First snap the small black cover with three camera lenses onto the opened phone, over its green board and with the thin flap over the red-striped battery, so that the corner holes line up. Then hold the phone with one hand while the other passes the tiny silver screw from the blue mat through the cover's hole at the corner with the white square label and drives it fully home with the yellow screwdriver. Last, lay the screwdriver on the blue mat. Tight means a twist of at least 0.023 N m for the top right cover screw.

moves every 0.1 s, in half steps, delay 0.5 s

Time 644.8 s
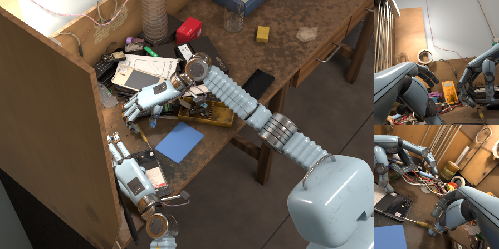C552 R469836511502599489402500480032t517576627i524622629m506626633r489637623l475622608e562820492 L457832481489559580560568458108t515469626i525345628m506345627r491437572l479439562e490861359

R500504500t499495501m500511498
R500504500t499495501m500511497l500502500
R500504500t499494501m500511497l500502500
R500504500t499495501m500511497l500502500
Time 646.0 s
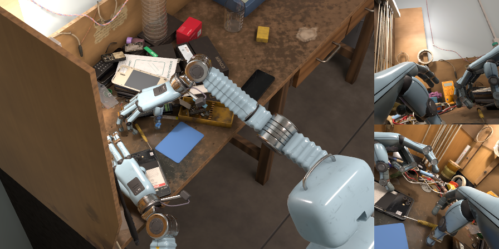C552 R469838511502599489402500480071t514559630i525627627m506667626r488638623l474632608e562822492 L457832481489559580560568458108t515469626i525345628m506345627r491437572l479439562e490861359

Rm500503499l500502500
Rl500502500
Rt501508500l500503500
Rt502512499
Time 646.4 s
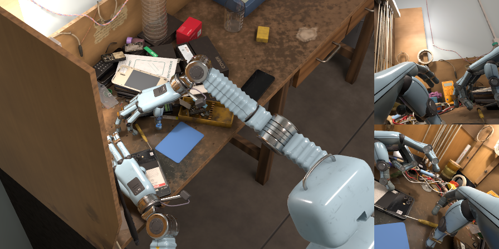C552 R469839511502599489402500480081t513555630i525627627m506676624r488638623l474635608e562822492 L457832481489559580560568458108t515469626i525345628m506345627r491437572l479439562e490861359

Rt502512499l499503500
Rt502512498l499503499
Rt502512497l499503499
Rt501507499l500503499
Rt500499500
Rt499494501l500503499
Rt500498500
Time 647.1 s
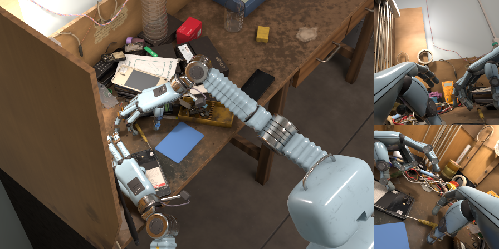C552 R469838511502599489402500480071t514565629i525627627m506678623r488638623l473640608e562822492 L457832481489559580560568458108t515469626i525345628m506345627r491437572l479439562e490861359

Rt500498500l499503499
Rt500498500
Rl499502499
Rl500502499
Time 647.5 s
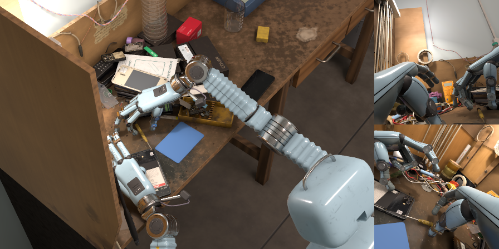C552 R469838511502599489402500480062t516575628i525627627m506678623r488638623l472644607e562822492 L457832481489559580560568458108t515469626i525345628m506345627r491437572l479439562e490861359

Rl500502499
R500502500
Rl500502500
R500504500
R500506500l499502499
R500506500l499503498
R500504500l499504498
R500506500l500502499
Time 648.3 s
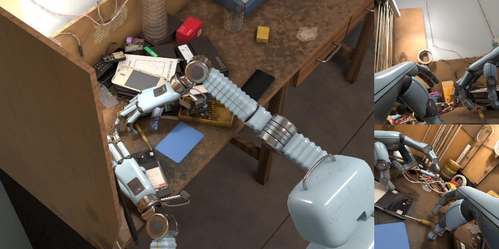C552 R469839511502599489402500480068t515568628i525627627m506678623r488638623l471649605e562823492 L457832481489559580560568458108t515469626i525345628m506345627r491437572l479439562e490861359

R500506500l500502499
R500504500l499503498
Rl499503498
R500502500l499503498
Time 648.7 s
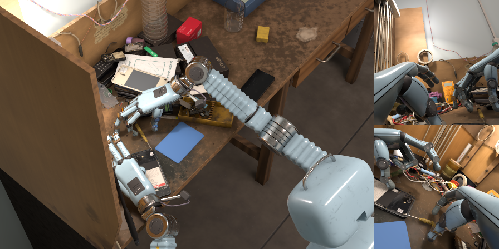C552 R469840511502599489402500480068t515568628i525627627m506678623r488638623l471651604e562823492 L457832481489559580560568458108t515469626i525345628m506345627r491437572l479439562e490861359

Rl499503498
hold
Rl499503498
Rl499503497
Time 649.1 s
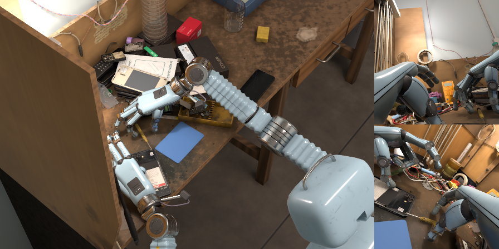C552 R469841511502599489402500480068t515568628i525627627m506678623r488638623l470655602e563824492 L457832481489559580560568458108t515469626i525345628m506345627r491437572l479439562e490861359

Rl499504496
R501502501
Rl499503497
R500504500l499503497
Rl500502498
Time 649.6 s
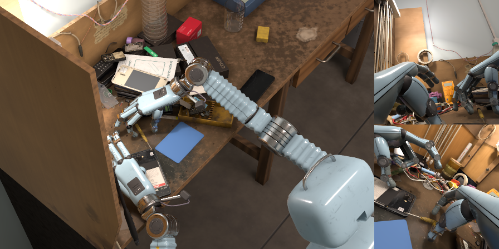C552 R469841511502599489402500480068t515568628i525627627m506678623r488638623l468660599e563824492 L457832481489559580560568458108t515469626i525345628m506345627r491437572l479439562e490861359

R500504500l500501499
hold
R500502500
hold
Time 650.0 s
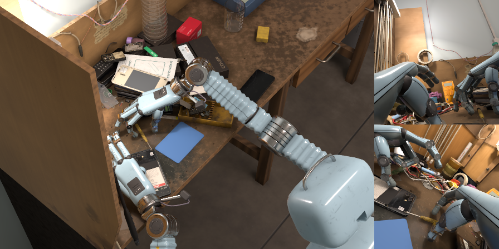C552 R469841511502599489402500480068t515568628i525627627m506678623r488638623l468663597e563825492 L457832481489559580560568458108t515469626i525345628m506345627r491437572l479439562e490861359

hold
hold
Ri501490500r500490501
Ri502490500
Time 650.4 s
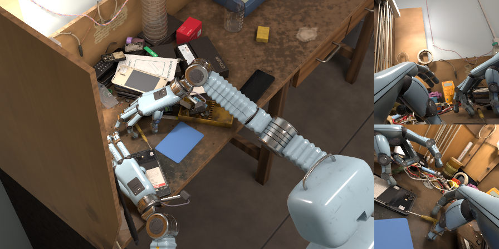C552 R469842511502599489402500480068t515568628i525627627m506678623r488638623l467664595e563825492 L457832481489559580560568458108t515469626i525345628m506345627r491437572l479439562e490861359

Ri501490500r500490501
Ri500491499r500490500
Ri499492499r500490500
Ri499492500r500490500
Ri499493500r500490499
Rr500490499
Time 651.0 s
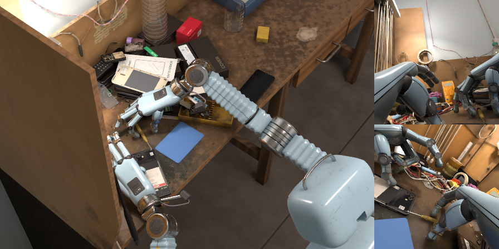C552 R469842511502599489402500480065t515568628i526620628m506678623r489631624l467664595e563825492 L457832481489559580560568458108t515469626i525345628m506345627r491437572l479439562e490861359

Ri500497500r500491499
Rr500492500
Rr500494500
hold
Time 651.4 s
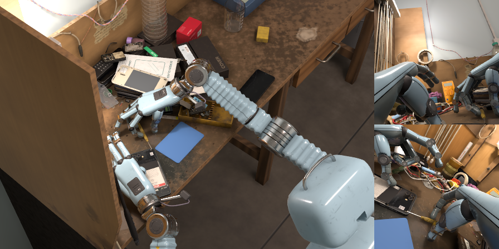C552 R469842511502599489402500480060t515568628i526610627m506678623r489619624l467664595e563825492 L457832481489559580560568458108t515469626i525345628m506345627r491437572l479439562e490861359

hold
hold
hold
hold
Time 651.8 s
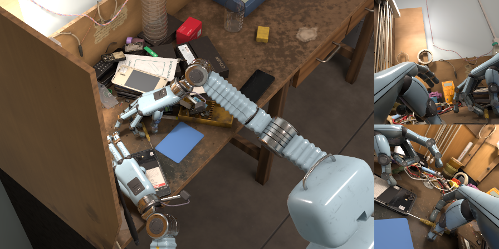C552 R469842511502599489402500480057t515568628i525605627m506678623r489608623l467664595e563825492 L457832481489559580560568458108t515469626i525345628m506345627r491437572l479439562e490861359

Rt500499500
hold
R501502499
hold
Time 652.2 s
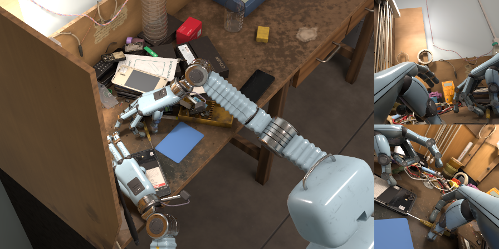C552 R469842511502599489402500480057t515568628i525605627m506678623r489604623l467664595e563825492 L457832481489559580560568458108t515469626i525345628m506345627r491437572l479439562e490861359

Rt500499500
hold
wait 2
Rt501509499
hold
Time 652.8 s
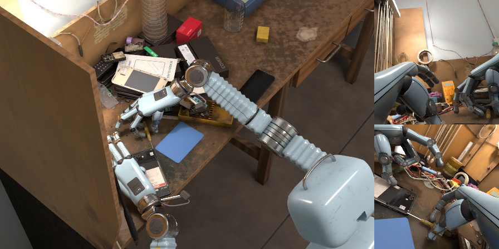C552 R469843511502599489402500480058t515567628i525605627m506678623r489604623l467664595e563826492 L457832481489559580560568458108t515469626i525345628m506345627r491437572l479439562e490861359

hold
Rt501507498
hold
Rt500504499
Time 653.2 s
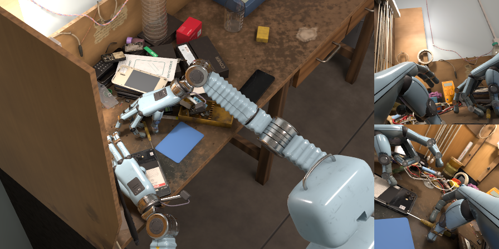C552 R469843511502599489402500480059t515566628i525605627m506678623r489604623l467664595e563826492 L457832481489559580560568458108t515469626i525345628m506345627r491437572l479439562e490861359

Rt500501500
hold
hold
hold
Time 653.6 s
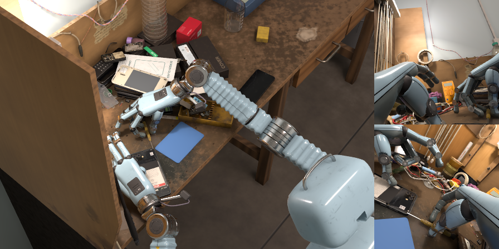C552 R469843511502599489402500480050t516575627i525605627m506678623r489604623l467664595e563826492 L457832481489559580560568458108t515469626i525345628m506345627r491437572l479439562e490861359

hold
hold
hold
R500502500
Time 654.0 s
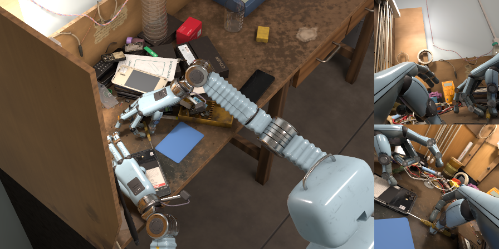C552 R469843511502599489402500480046t516579626i525605627m506678623r489604623l467664595e563826492 L457832481489559580560568458108t515469626i525345628m506345627r491437572l479439562e490861359

hold
hold
hold
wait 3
R500502500
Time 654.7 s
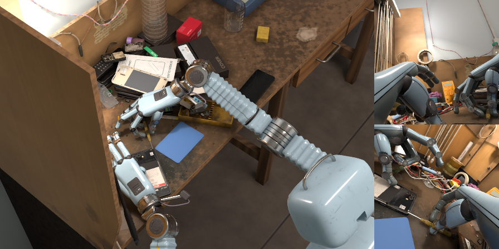C552 R469843511502599489402500480046t516579626i525605627m506678623r489604623l467664595e563826492 L457832481489559580560568458108t515469626i525345628m506345627r491437572l479439562e490861359

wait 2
Rt499498500
R500502500t499498501
hold
Rt499498501
Rt499496501
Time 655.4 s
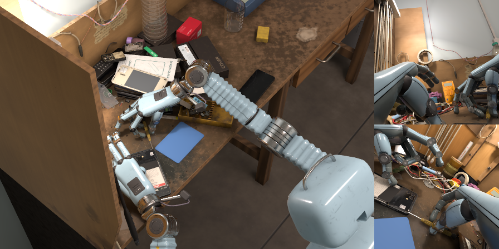C552 R469843511502599489402500480046t516579626i525605627m506678623r489604623l467664595e563826492 L457832481489559580560568458108t515469626i525345628m506345627r491437572l479439562e490861359

Rt499495501
Rt500498500
Rt501500500
R501504501500500497500t501499500
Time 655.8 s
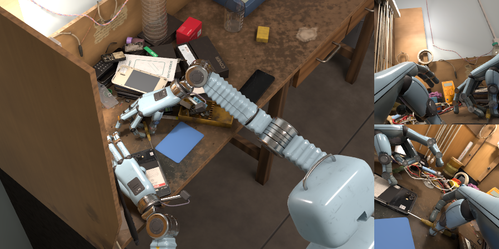C552 R469843511502599489402500480048t516577627i525605627m506678623r489604623l467664595e563826492 L457832481489559580560568458108t515469626i525345628m506345627r491437572l479439562e490861359

R499502501500500494500t501495501
R497502500503500492500
R499502499503500492500t499495501
R500500500502500493500
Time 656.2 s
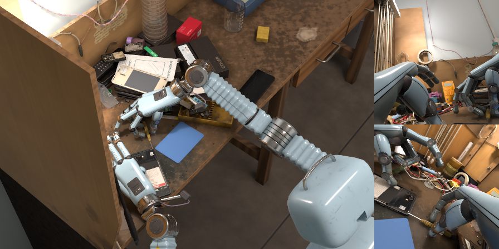C552 R469843510502599489402500480051t515574628i525605627m506678623r489604623l467664595e563826492 L457832481489559580560568458108t515469626i525345628m506345627r491437572l479439562e490861359

R500502500t499504499m500500501
Rt500507498m499499502
Rt501508498m499498503
Rt501501500m499500502
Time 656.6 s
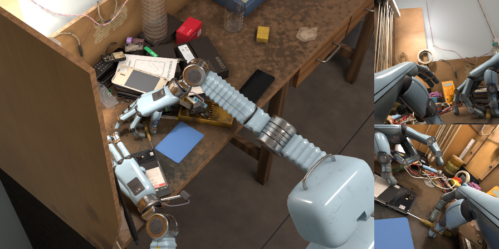C552 R469843511506599490402504480054t516572628i525605627m506678623r489604623l467664595e561823491 L457832481489559580560568458108t515469626i525345628m506345627r491437572l479439562e490861359

Rt501502500m499510493
Rt500502500m498510493
Rt500504499m498510493
Ri499500501m499509493
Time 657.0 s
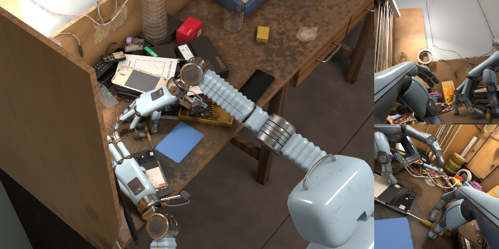C552 R469843511508599491402506480053t515573628i525605627m507679622r489604623l467664595e560820490 L457832481489559580560568458108t515469626i525345628m506345627r491437572l479439562e490861359

Ri499499502m501506496
Rt500499500m501505497
Rt500499500m501503499
Rm500503499
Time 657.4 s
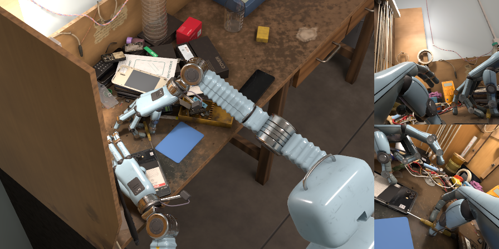C552 R469843511508599491402506481052t516577627i525605627m505687618r489604623l467664595e560820490 L457832481489559580560568458108t515469626i525345628m506345627r491437572l479439562e490861359

Ri501500500m500503498
Ri502501499m500503498
Rt500501500i502501498m500504497
Ri501502498
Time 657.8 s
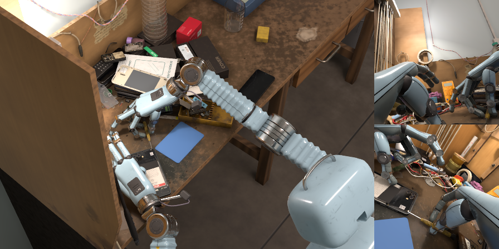C552 R469843511509599491402507480054t516579626i524604628m505695613r489604623l467664595e560820490 L457832481489559580560568458108t515469626i525345628m506345627r491437572l479439562e490861359

Ri500502499m500503498
Ri499501500m500503498
Rt501504499i499495501r500495500
Rm500503498r500493499
Rt501504499i500495502m500503498
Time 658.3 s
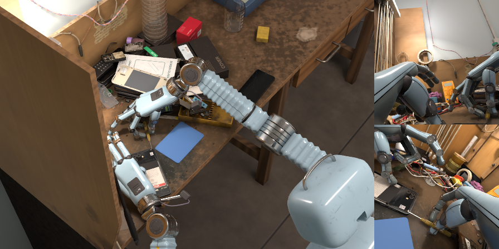C552 R469843511509599491402507481057t516578626i526604627m505700610r489604623l467664595e560820490 L457832481489559580560568458108t515469626i525345628m506345627r491437572l479439562e490861359

Rt500505498i500495502
Rt500507497i501495502r500497500
Rt500506498i500494501r500496500
Rt499499500i499493499
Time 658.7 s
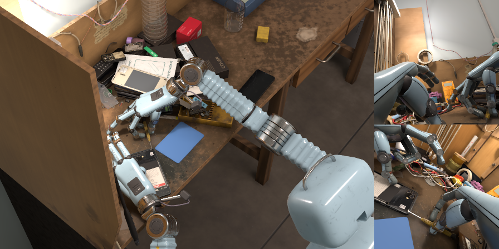C552 R469843511509599491402507480059t516580626i525605626m505704607r489604623l467664595e560820490 L457832481489559580560568458108t515469626i525345628m506345627r491437572l479439562e490861359

Ri498491498
Rt498498501i497491497
Rt498498501
hold
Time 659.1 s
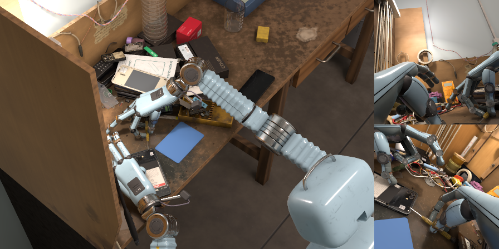C552 R469843511509599491402507481056t517582625i526601629m505707605r489598622l467664595e560820490 L457832481489559580560568458108t515469626i525345628m506345627r491437572l479439562e490861359

hold
Rt504515495i501505500
Rt506516495i502506500
Rt506515495i502506500
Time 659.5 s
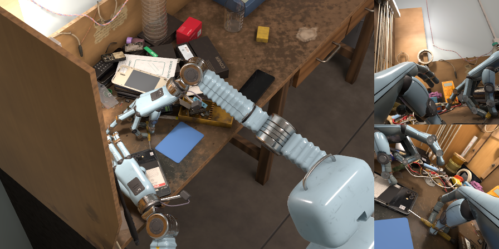C552 R469843511509599491402507481058t516578626i525596628m505707605r489595622l467664595e560820490 L457832481489559580560568458108t515469626i525345628m506345627r491437572l479439562e490861359

R499500499t505512496i502504500
Rt501506498i500496500
R500498500t497499500i499492499
R500496500
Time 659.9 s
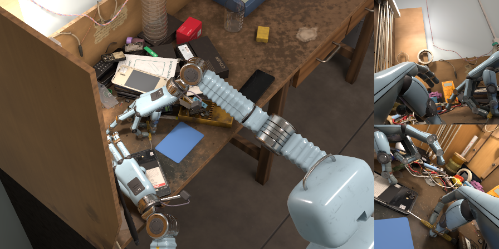C552 R469843511509599491402507481058t515576627i524595627m505707605r489595622l467664595e560820490 L457832481489559580560568458108t515469626i525345628m506345627r491437572l479439562e490861359

R500496500
R500496500t498499500
R500496500t498498501
R501492499t498498501i499497500
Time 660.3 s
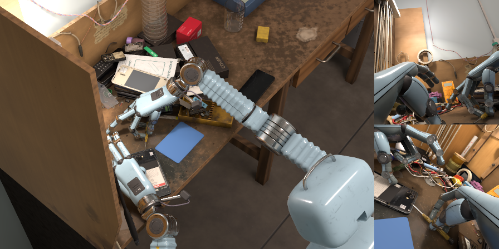C552 R469843511509599491402507481054t520586624i527605628m505707605r489597623l467664595e560820490 L457832481489559580560568458108t515469626i525345628m506345627r491437572l479439562e490861359

R504490499500500503500i500497500
R506486497500502506500i499496499
R509484497500502506500t501499500
R510482496501500507500m500500499
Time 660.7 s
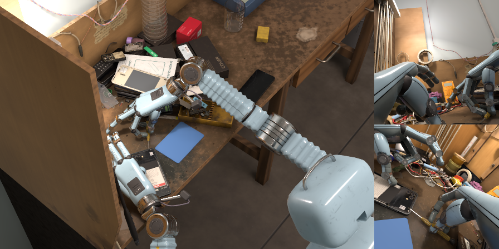C552 R469842511509599491402507480055t517581626i526598627m505707605r489595622l467664595e560819490 L457832481489559580560568458108t515469626i525345628m506345627r491437572l479439562e490861359

R510484496501500507500i500499500m500501499
R507486496500502506500 L500506500
R504490496
R503494497
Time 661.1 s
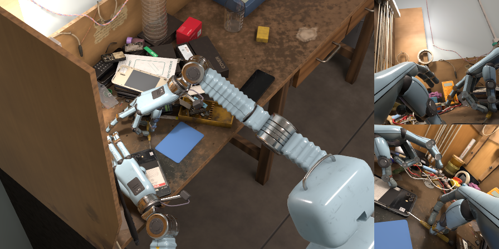C552 R469840510507599491402505481055t515579626i526595627m505707605r489595622l467664595e561821491 L457832481489559580560568458108t515469626i525345628m506345627r491437572l479439562e490861359

hold
hold
hold
hold
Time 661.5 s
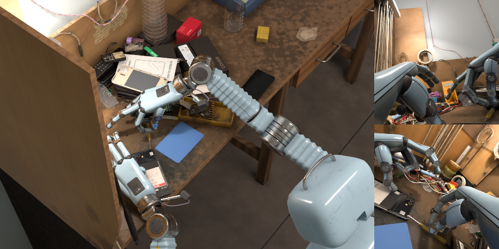C552 R471836509502600492402500482056t516578626i525593626m505708604r489595622l467664595e564826493 L457832481489559580560568458108t515469626i525345628m506345627r491437572l479439562e490861359

R500500500501500501500
hold
R500500500
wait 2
Rm500494506l503495505
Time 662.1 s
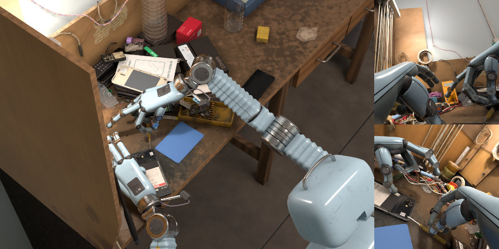C552 R471836509502600491402500482056t516578626i525592626m505708604r489595622l467664595e564826494 L457832481489559580560568458108t515469627i525345628m506345627r491437572l479439562e490861359

Rm501491509l501499501
Rm502491509l497502497
Rm502491509l494498502
Rm503490508l496492508
Rm503490508l497492508
Rm502490508l498492507
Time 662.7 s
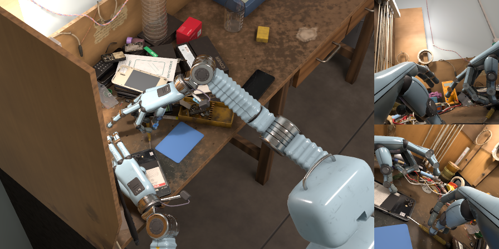C552 R471836509501600492402500482054t516578626i525592626m505705607r489595622l469662597e565826494 L457832481489559580560568458108t515469627i525345628m506345627r491437572l479439562e490861359

Rm501490507l498496503
Rm500490507l499496503
Rm500489506l500497502
Rm500489506l501497502
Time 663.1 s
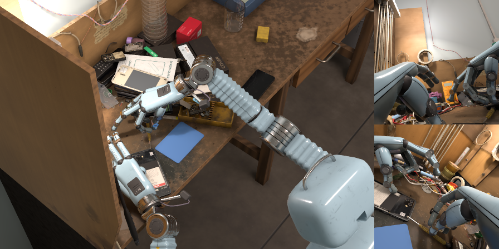C552 R471836509501600492402500482048t516578626i525592626m508693618r489595622l464658601e565826494 L457832481489559580560568458108t515469627i525345628m506345627r491437572l479439562e490861359

Rm500489506
Rt500497501i500508501m497504496r500507500l505504496
Rt500495501m497501497r500507501l505504496
Rt500494501i500508501m498490504r500507501l502503497
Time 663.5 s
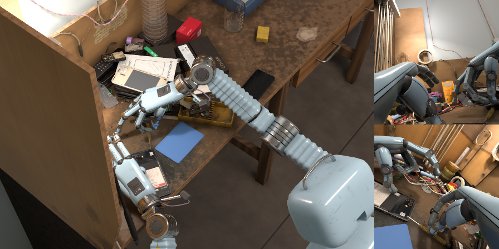C552 R471836509501600492402500482042t516578626i525592626m510681627r489595622l462652606e565826494 L457832481489559580560568458108t515469627i525345628m506345627r491437572l479439562e490861359

Rt499494501i499508500m501489505r500507501l499499500
Rt499495501i500508500m502489505r500507500l499498501
Rt499495501i500507500m501489504r500507500l500498501
Rt499495501m500489504r500507499l501497501
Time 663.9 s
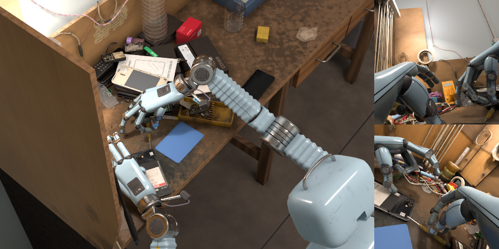C552 R471836509501600492402500482041t516577627i525596627m508674630r489598622l465652606e565826494 L457832481489559580560568458108t515469627i525345628m506345627r491437572l479439562e490861359

Rm500489503
Rm500488503l501497501
Rm500488502l501496502
Rm499488502
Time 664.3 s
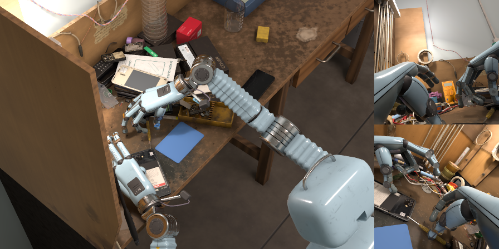C552 R471836509501600492402500482048t515570628i525606627m508663635r489607623l465652605e565826494 L457832481489559580560568458108t515469627i525345628m506345627r491437572l479439562e490861359

Rm499488501l501496502
Rm499489501
Rm500491500l500498501
Rm500493499l500498500
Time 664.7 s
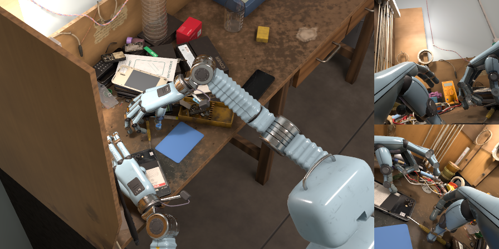C552 R471836509501600492402500482046t514566629i525609627m508648639r489612622l466648606e565826494 L457832481489559580560568458108t515469627i525345628m506345627r491437572l479439562e490861359

R499500499m500495499
R497502500501500499500m500496499l501498500
R497504500m500496498l501497501
R497504500503500500500l501497501
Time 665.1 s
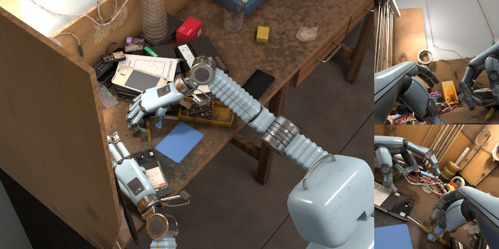C552 R471836509501600492402500482038t514566629i525609627m507633641r489613622l468644608e565826494 L457832481489559580560568458108t515469627i525345628m506345627r491437572l479439562e490861359

R496502501504502499500m500497498l501497501
R494502500m500496498l500497500
R496502499503500500500l500498500
R496504499504500499500m500496498l500498500
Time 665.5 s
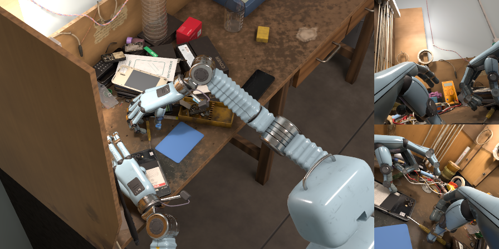C552 R471836509502600493402500482035t514566629i525609627m507626639r489613622l468642608e564826493 L457832481489559580560568458108t515469627i525345628m506345627r491437572l479439562e490861359

Rm500497498l501497500 L500506500499500501500
R497502500503500500500m500497498
R496502501503502500500t500499500m500497498l501497500
Rm500497498l501497500
